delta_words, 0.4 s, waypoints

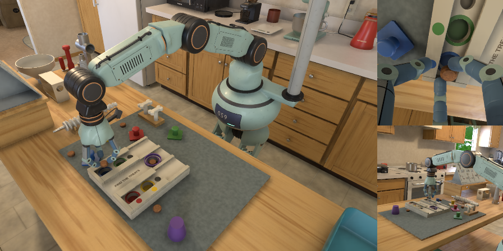R -245 548 541, -2 100 3, 49 3 -87, 25, tips 0 -21 147, 18 10 147, -18 10 146. Base. Camera 626, 2 61 79, 100 -3 0

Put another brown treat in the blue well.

R left 2 down 3 near 1 tipaway 0 close 1t500501500i498500500m502500499 B500500500
